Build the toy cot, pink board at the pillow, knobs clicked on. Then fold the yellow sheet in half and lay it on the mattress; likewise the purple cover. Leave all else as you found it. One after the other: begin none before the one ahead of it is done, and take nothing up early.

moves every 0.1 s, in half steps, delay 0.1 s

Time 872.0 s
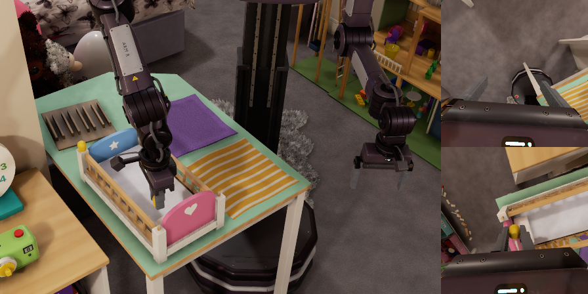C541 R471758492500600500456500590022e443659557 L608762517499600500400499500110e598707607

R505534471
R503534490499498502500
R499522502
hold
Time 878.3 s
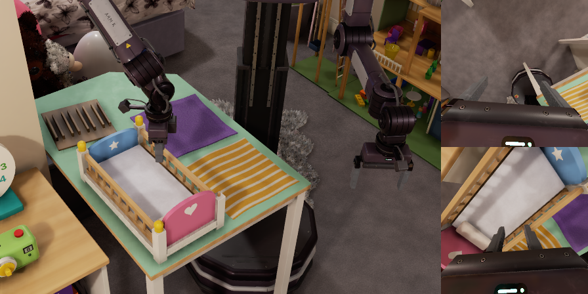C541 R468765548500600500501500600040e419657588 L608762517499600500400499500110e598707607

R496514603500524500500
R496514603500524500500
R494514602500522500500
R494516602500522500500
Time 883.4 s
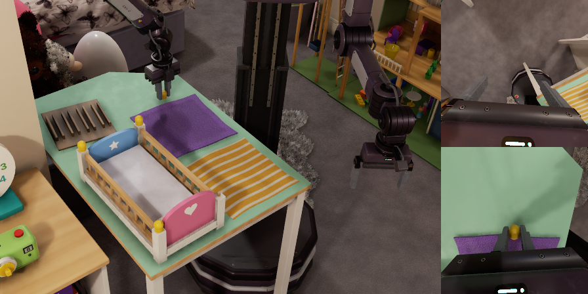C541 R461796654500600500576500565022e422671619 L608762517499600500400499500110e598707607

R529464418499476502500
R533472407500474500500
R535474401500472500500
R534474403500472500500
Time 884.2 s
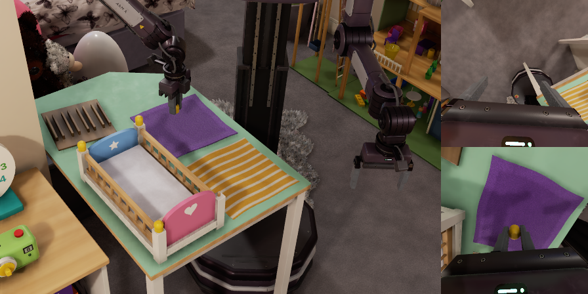C541 R475782615500600500546500589022e416659608 L608762517499600500400499500110e598707607

R536476404500472500500
R534476403500472500500
R534476403500472500500
R534474403499472502500
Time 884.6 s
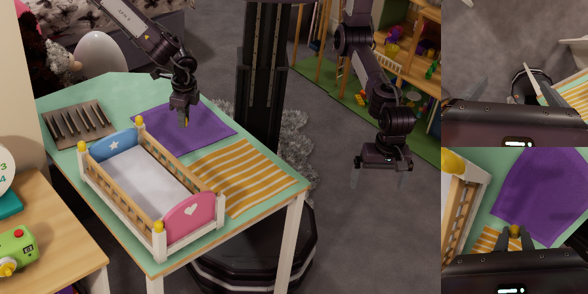C541 R482777592501600500525500597022e418661601 L608762517499600500400499500110e598707607

R535474406501472503500
R533476405502472501500e534526434
R534476403500472500500
R534476403500472500500
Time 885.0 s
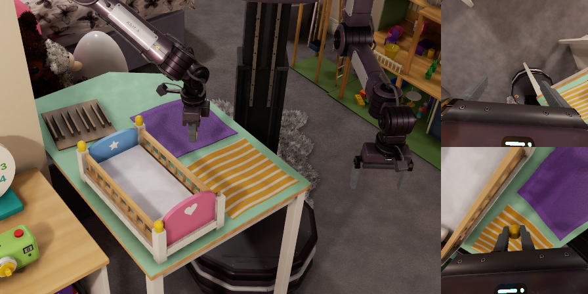C541 R490771570500600500504500600022e424667589 L608762517499600500400499500110e598707607

R533476405500472500500
R534474403499472502500
R536474404499472502500
R534474403500472500500
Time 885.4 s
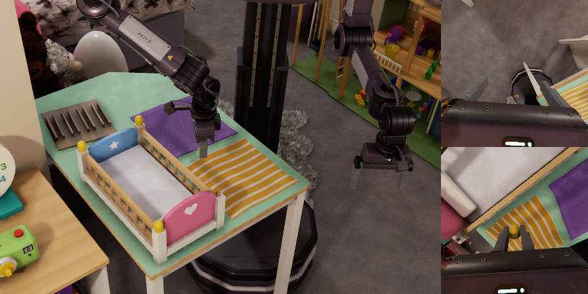C541 R497766548500600500482500598022e433670576 L608762517499600500400499500110e598707607

R534476403500472500500
R533478405499472502500
R528490420497476501500
R522504437498482499500e544492461
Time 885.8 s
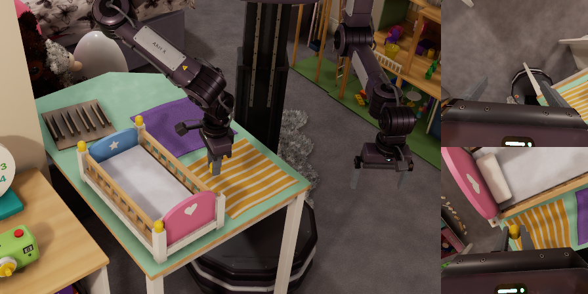C541 R505761526500600500462499592022e445670562 L608762517499600500400499500110e598707607

R514522462500490500500
R506530483498496499500
R501522498498498499500
hold
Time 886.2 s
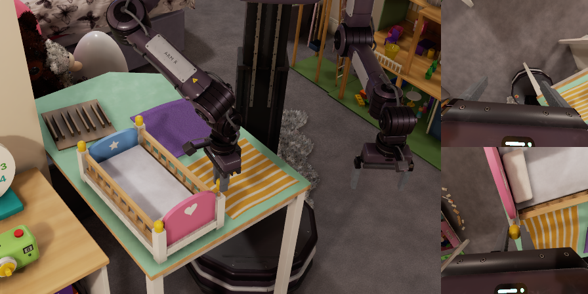C541 R508765516500600500453500588022e452670557 L608762517499600500400499500110e598707607

hold
hold
R497506501
R496512500
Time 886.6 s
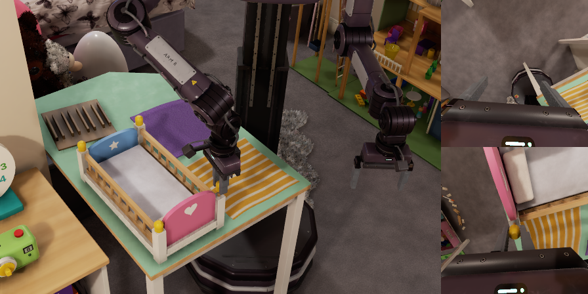C541 R508766516500600500453500588022e452671557 L608762517499600500400499500110e598707607

R498514504
R498512504
R499512502
R501510503
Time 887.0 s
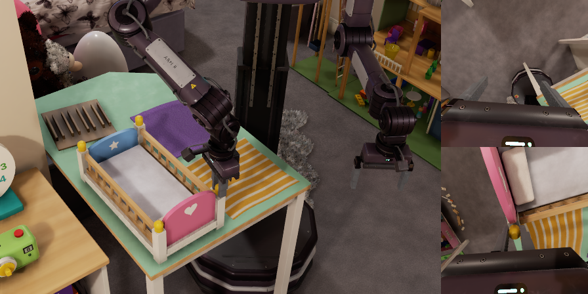C541 R508769516500600500453500588022e452672558 L608762517499600500400499500110e598707607

R501506503
hold
hold
hold
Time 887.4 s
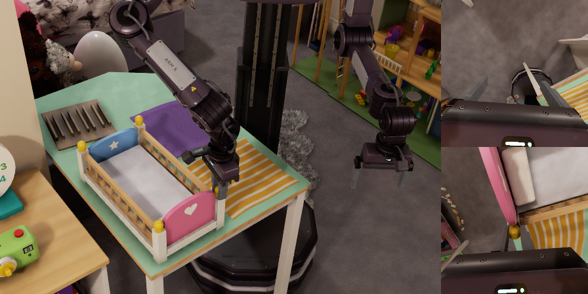C541 R508771516500600500453500588022e453672558 L608762517499600500400499500110e598707607

hold
hold
R498496504
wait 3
R501500503500500500510
R501500503500500500508
hold
hold
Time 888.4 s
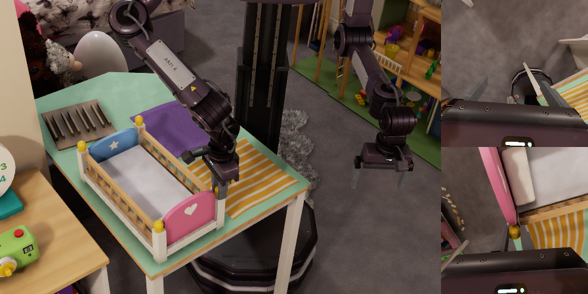C541 R508771516500600500453500588022e453672558 L608762517499600500400499500110e598707607

hold
R499498502
R499492502
R499480502
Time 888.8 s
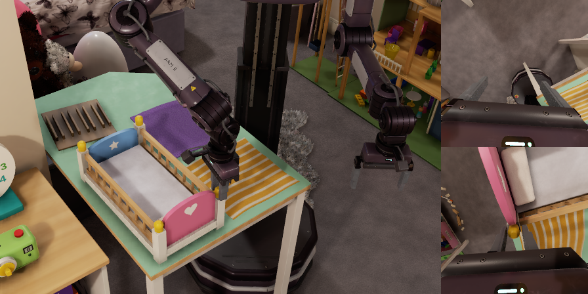C541 R508771517500600500453500588030e453672558 L608762517499600500400499500110e598707607

R499470502
R502464501
R501470503500500500470
R501484503
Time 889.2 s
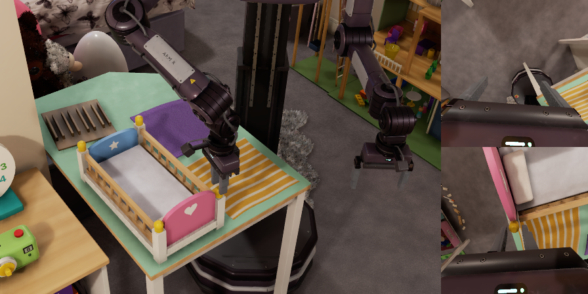C541 R508764516500600499453501588030e451670557 L608762517499600500400499500110e598707607

R499494502
hold
hold
R501502503
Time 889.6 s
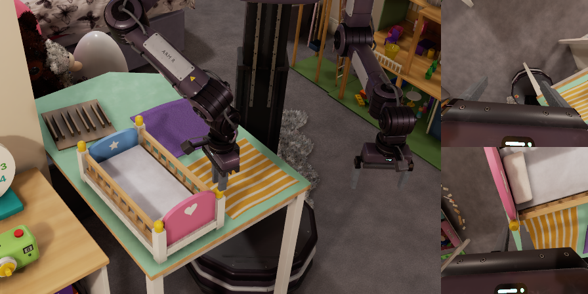C541 R508763516500600500453500588014e451670557 L608762517499600500400499500110e598707607

R501508503
R499518502
R499524502
R498526504
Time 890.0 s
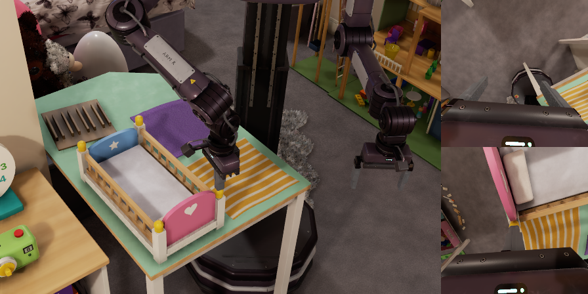C541 R508765516500600500453500588000e451670557 L608762517499600500400499500110e598707607

R498534504
R498538504502500501500
R498542504
hold
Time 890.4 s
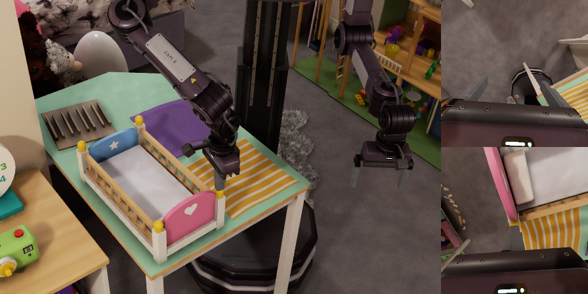C541 R508765516500600499453501588000e452670557 L608761518499600500400499500110e598707607

hold
R497524505 L498504508500506500460
R499506506503502499540 L497508523500514500460
R506488514500502500540 L498512541500524500460
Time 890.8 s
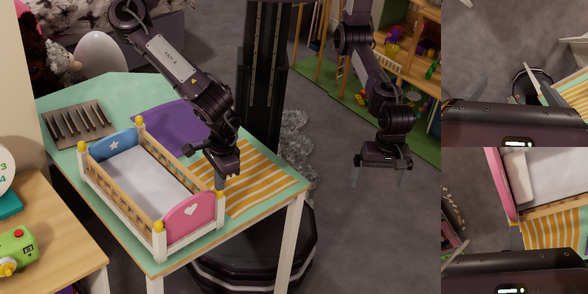C541 R508765516500600500453500588000e452671557 L608762519499600500400499504110e598707608

R514474527498504499540 L498514559500530500460
R523472545498506499540 L497514570500532500460
R528486556500508500537 L497516570500534500467
R536504562500510500500 L498518568500534500500
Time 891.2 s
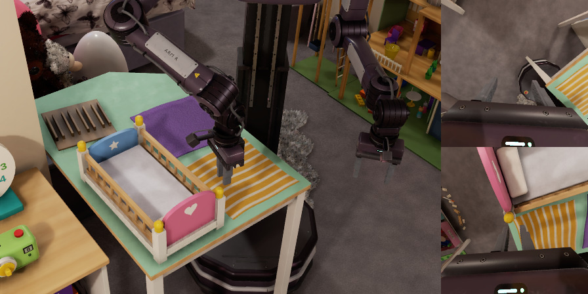C541 R510762521500600500455500590022e450671558 L608765529499600500403499523070e596707619

R542516565500510500500 L498520564500534500500
R543524570500512500500 L498522564500534500500
R546524574500512500500 L497520565500536500500
R547524577500512500500 L496520567500536500500
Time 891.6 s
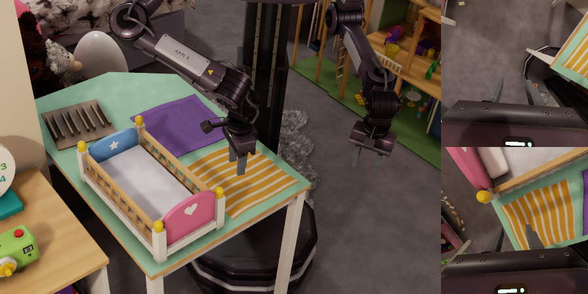C541 R519765535500600500463500593044e452676561 L607770543499600500412499548045e595704632

R545524576500512500500 L498520568500534500500
R544526578500512500500e530528511 L499520566500534500500
R545526576500512500500 L497520565500534500500
R545524576500512500500 L497520565500534500500
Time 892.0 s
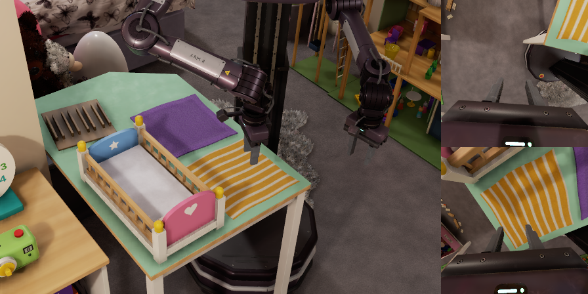C541 R530771554500600500473500596044e458683564 L606775560500600500431499572045e596700645

R545524576500514500500 L497520565500534500500
R545524576500514500500 L497518565500534500500
R545526576500512500500 L497518565500534500500
R545526576500512500500 L496520567499534502500
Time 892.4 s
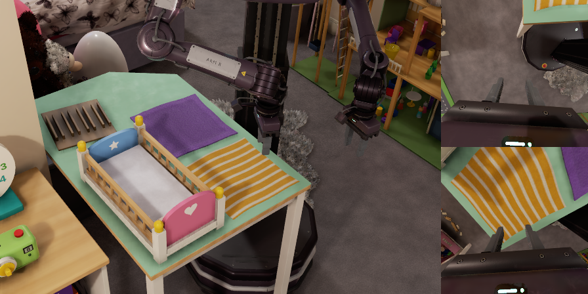C541 R541777571500600500483500599044e466690569 L605779574500600500452500588045e603693656

R545524576501512498500 L496520567499534502500
R543524575501512498500 L497520565500536500500
R542524574500512500500 L497520565498536499500
R540522569500510500500 L496518563500532500500
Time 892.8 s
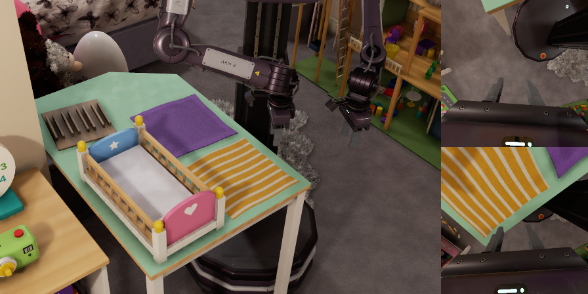C541 R551782587500600500493500600044e475697576 L605784588500600500478500598045e616684663

R536518562500510500500 L497516556500528500500
R527516549500508500500 L496512545500522500500
R518512536498506499500 L496508531500516500500
R508504520 L497504516500510500500
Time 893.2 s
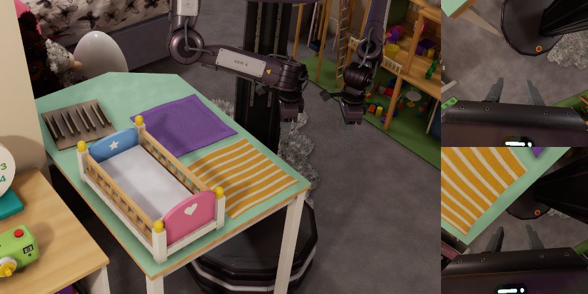C541 R558786599499600500499500600044e483701582 L605787600500600500497500600045e628676665

R501500507
hold
hold
hold
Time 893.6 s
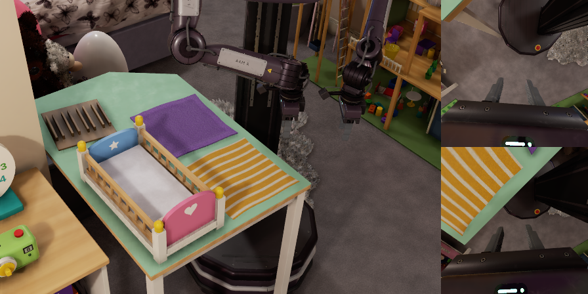C541 R559787601500600500500500600044e484701583 L604787601499600500501500600045e630675665

hold
R496502500 L497498501
hold
hold
hold
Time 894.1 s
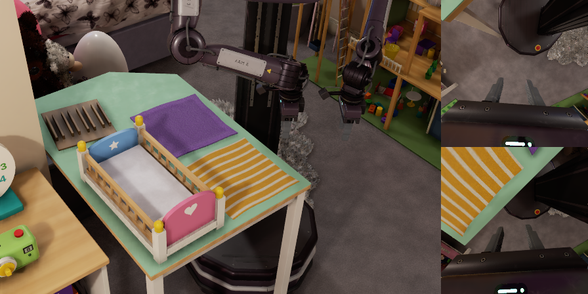C541 R559787601500600500500500600044e483701583 L604787601499600500501500600045e630675665

B500500498
B500500491
B499500480
B499500469
B499500460
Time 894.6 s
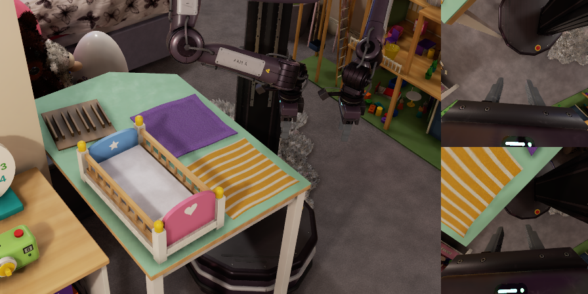C541 R558787601500600500502500600044e482701585 L604787600499600500502500600045e631675663

B500500452
B499500444
B499499437
B499499432
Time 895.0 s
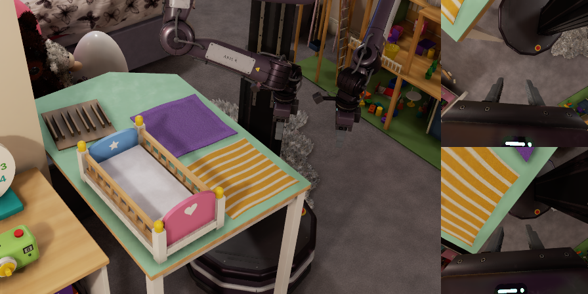C541 R554787599500600500515500599044e476701594 L599787592499600500516500599045e634675650

R499498502 B499500428
Re502496492 B499500424
B499500422
B499500422
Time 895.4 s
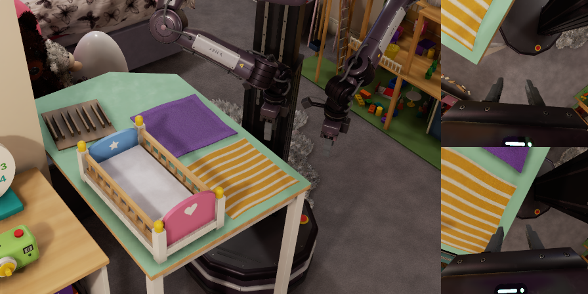C541 R546787598500600500539500592044e470701610 L588787580500600500539500592045e636675629

B499500423
B499499426
B499499430
B499499435
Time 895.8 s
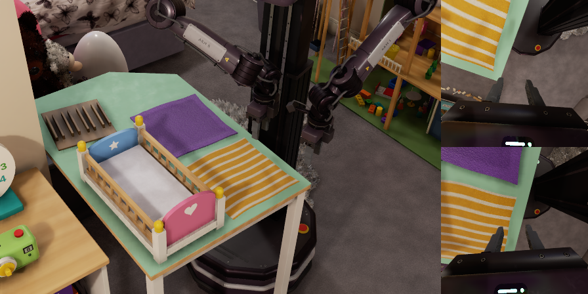C541 R538787598500600500560500580044e467701627 L575787571500600501560500580045e634675607

R499500502 B499500441
B499500448
B499500457
B499500466
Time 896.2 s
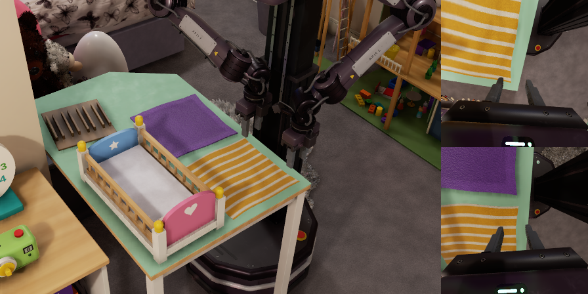C541 R532787600500600500573500568044e468701642 L563787566500600501574500568045e628675591

B500500475
B500500486
hold
hold
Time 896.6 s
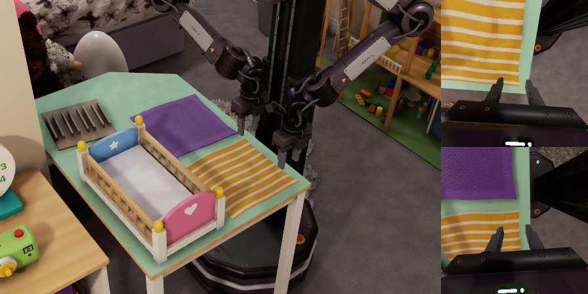C541 R530787601500600500579500562044e469701648 L558787565500600501579500562045e624675585

hold
hold
hold
R502516501 L502514501
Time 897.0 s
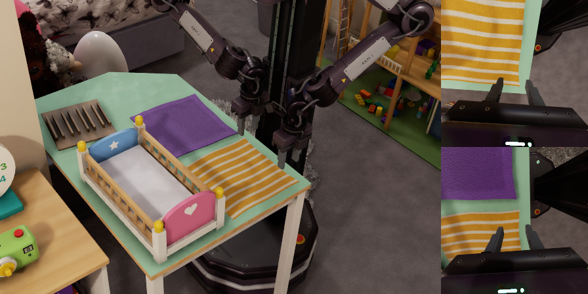C541 R530787601500600500579500562044e469701648 L558787565500600501579500562045e624675585

R504532500 L504532500
R505544498 L504544500
R505552498 L505550503
R504546500 L504544502498498499500
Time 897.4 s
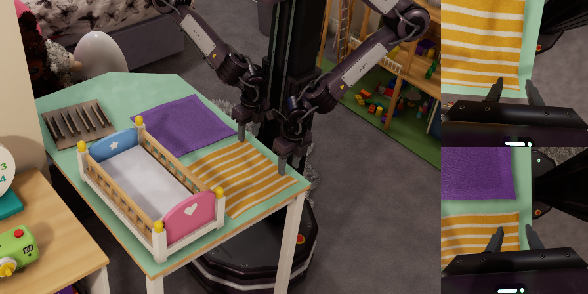C541 R531793600499600500579500562044e470701645 L559794565500600501579500562045e622678584

R501534503498500499493 L501532503498498499492
R499516502 L499518502
R497504501500500500485 L497506501500500500485
R496506498 L496506498
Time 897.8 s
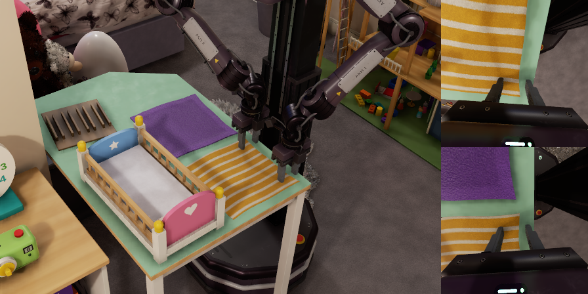C541 R532801600499600499579501562044e472700643 L559801565500600499578500562045e620681583

R493506496501500498478 L500504500503502499490
R489506495 L498506499
R488506492500500500471 L500506500501500498490
R486506493 L496506498501500498490
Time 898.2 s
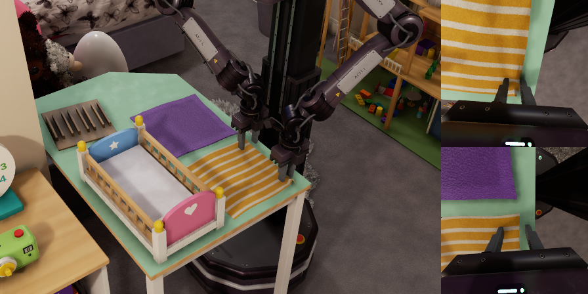C541 R531801599500600500579500562038e472700643 L557801563499600499578502562016e619682582

R493506496501500498478 L498506499502500496493
R499506502 L496506498
R500506504501500498495 L500506500501500498495
R497506501 L498506499
